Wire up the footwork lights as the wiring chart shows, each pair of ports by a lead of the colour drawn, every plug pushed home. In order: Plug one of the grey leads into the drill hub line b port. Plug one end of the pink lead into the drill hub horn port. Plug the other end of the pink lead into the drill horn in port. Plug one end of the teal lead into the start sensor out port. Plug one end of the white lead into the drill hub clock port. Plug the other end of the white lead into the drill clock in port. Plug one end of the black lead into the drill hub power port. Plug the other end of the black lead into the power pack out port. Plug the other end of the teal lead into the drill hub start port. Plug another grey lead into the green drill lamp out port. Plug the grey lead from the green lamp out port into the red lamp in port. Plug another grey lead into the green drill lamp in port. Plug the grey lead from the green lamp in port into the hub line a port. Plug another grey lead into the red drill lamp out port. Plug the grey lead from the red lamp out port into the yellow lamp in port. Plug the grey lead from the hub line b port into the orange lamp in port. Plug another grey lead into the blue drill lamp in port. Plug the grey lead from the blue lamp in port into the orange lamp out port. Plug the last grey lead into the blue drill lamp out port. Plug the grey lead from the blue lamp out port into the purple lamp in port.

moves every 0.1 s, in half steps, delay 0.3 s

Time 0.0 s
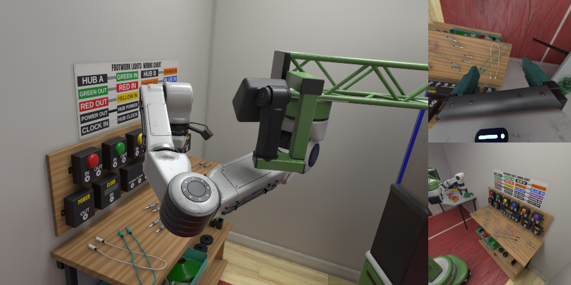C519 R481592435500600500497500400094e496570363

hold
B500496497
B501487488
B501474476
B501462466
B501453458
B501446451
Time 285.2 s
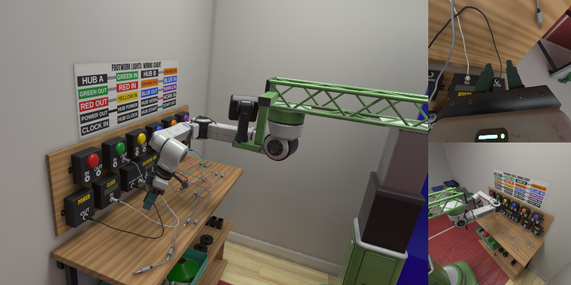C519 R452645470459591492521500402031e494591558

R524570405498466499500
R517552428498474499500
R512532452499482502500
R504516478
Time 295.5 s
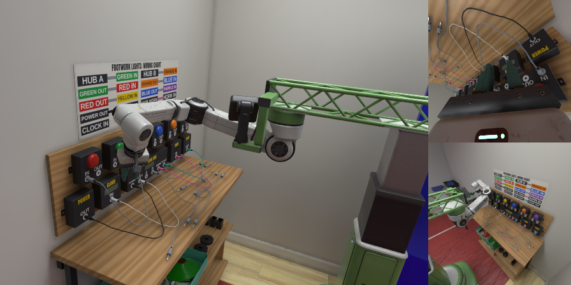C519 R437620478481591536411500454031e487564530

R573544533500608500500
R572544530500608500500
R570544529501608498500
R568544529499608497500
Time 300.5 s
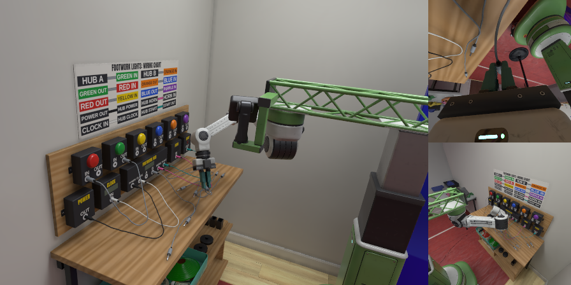C519 R506653532518589459591500541014e558573603

R541418609499400493500
R539416612499400493500
R536416613501400494500
R532416613503400493500
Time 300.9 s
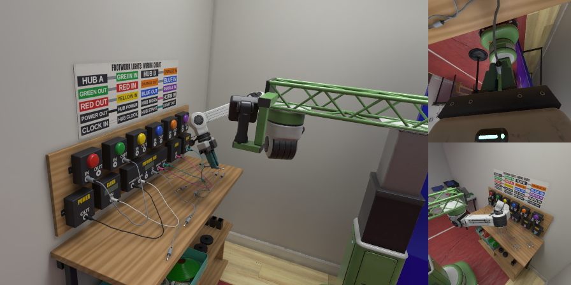C519 R515636553544587479543500590014e561564601

R530416612503400493500
R528414611503400493500
R528414611505400494500
R523416609506402496500
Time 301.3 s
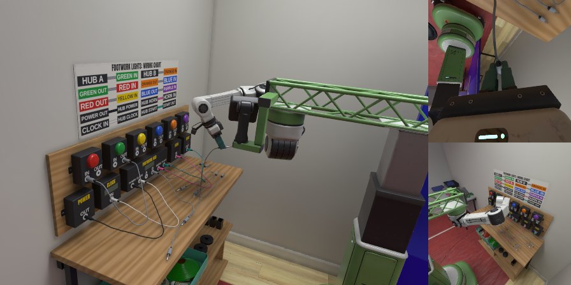C519 R523616579549585518465500594014e568553598

R520418605506404496500e630494474
R518412595508410497500e627510472
R515402579512420499500e614510466
R508388557516434499500e587498462
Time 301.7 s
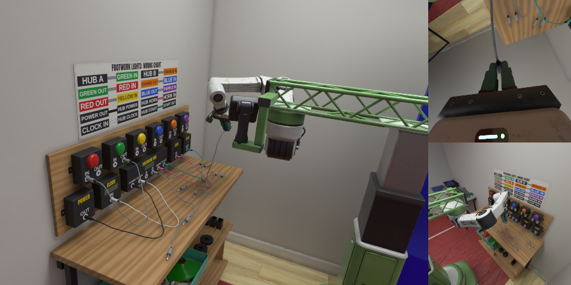C519 R528599602527583548413500549014e588543593

R502374532519450498500e555484464
R498372517520466501500
R497380505519474502500
R496396503517480502500
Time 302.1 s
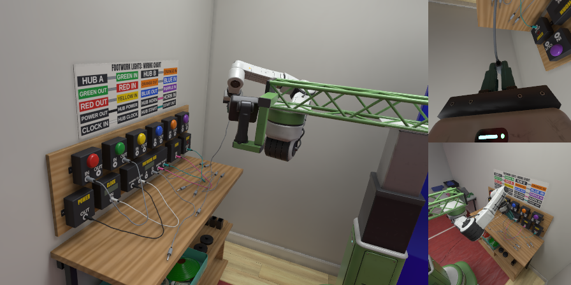C519 R530578616498578562400500498014e611544587

R495412502514484502500
R496424503512486503500
R497428501512486503500
R497428501512486503500
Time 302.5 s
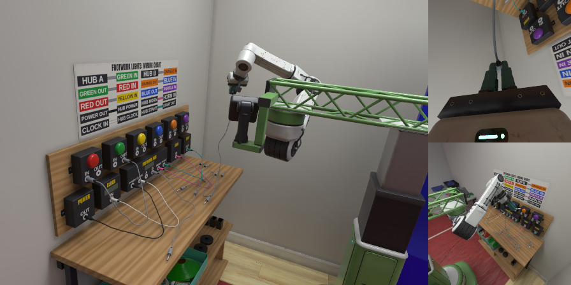C519 R530554618485570570402500480014e616539581

R497426501512486503500
R497424501512486503500
R496418500512484503500e489502508
R495410502513484506500e480508519
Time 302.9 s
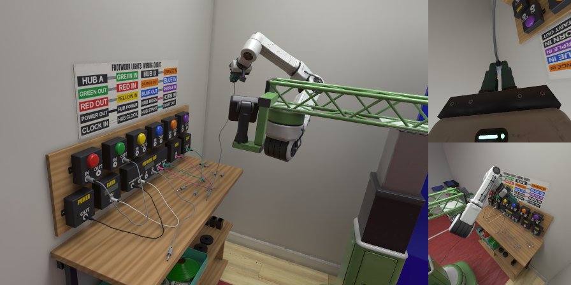C519 R529540618477564573404500471014e617537578

R495406502514482507500e481500511
R496412500513484506500e487490498
R498432499511488505500e488492501
R498458499507492503500e488500507
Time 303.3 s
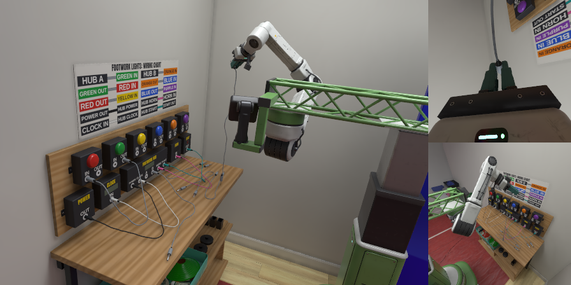C519 R528521618466556575409500459014e615536579

R500480500
hold
hold
hold
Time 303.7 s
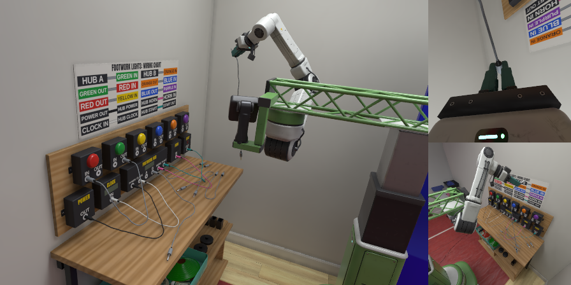C519 R528509618458550575413500451014e613535580

hold
hold
hold
hold
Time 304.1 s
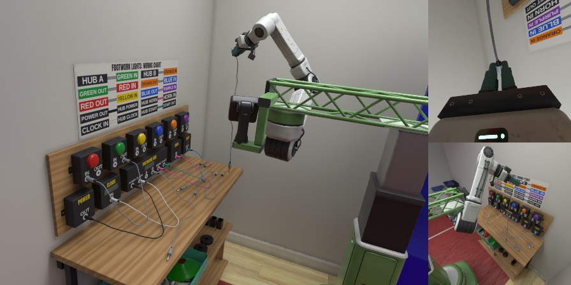C519 R528508618458550576413500451014e612535580

hold
hold
hold
hold
